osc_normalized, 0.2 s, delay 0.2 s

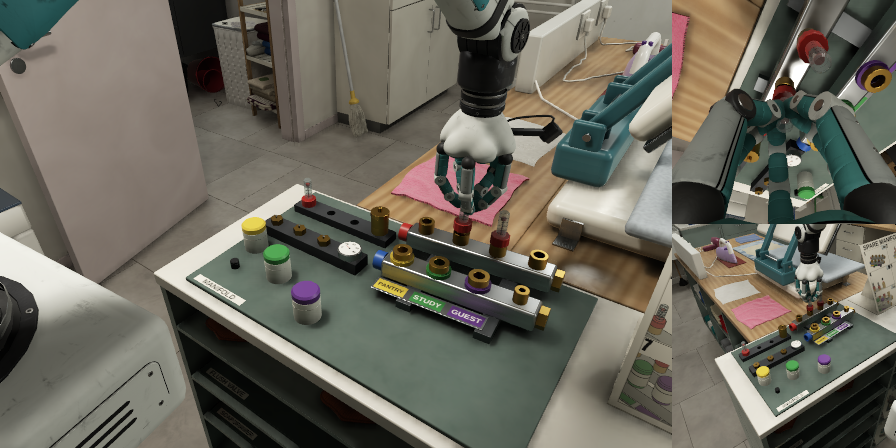R 690 -134 131, 0 0 -100, -88 48 0, 8, tips 0 -9 143, 9 -4 144, 10 7 145, -14 6 145, -9 -6 144. Base. Camera 40 -318 538, 69 46 -56, 53 -85 -3

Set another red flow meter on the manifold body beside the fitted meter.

[0.008, -0.004, -0.014, -0.001, 0.000, -0.484, 0.82, 0.000, -0.028, 0.026, 0.032, -0.013, 0.045, -0.010, 0.057, 0.064, -0.014, 0.016, 0.028, -0.024, -0.044, 0.043, 0.000, 0.000, 0.000]
